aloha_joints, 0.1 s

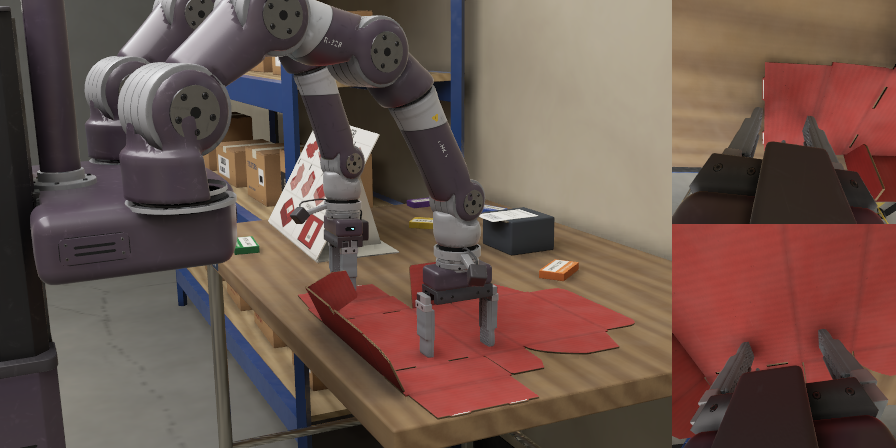R joints -13 50 45 56 0 29 -76, 485 -87 15, 0 0 -100, 100 -1 0, 94. L joints 11 45 40 76 6 22 -22, 434 250 27, -5 -5 -100, -10 -99 6, 60. Torso joints 782. Base. Camera -133 -1180 494, 35 91 -23, 93 -37 -3
[0.185, 0.789, 0.700, 1.330, 0.108, 0.386, -0.384, 0.63, -0.232, 0.875, 0.783, 0.980, 0.002, 0.502, -1.334, 1.00, 0.782, 0.000, 0.000, 0.000]

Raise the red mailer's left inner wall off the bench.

[0.184, 0.816, 0.701, 1.308, 0.130, 0.378, -0.403, 0.63, -0.232, 0.915, 0.786, 0.959, 0.005, 0.478, -1.342, 1.00, 0.780, 0.000, 0.000, 0.001]
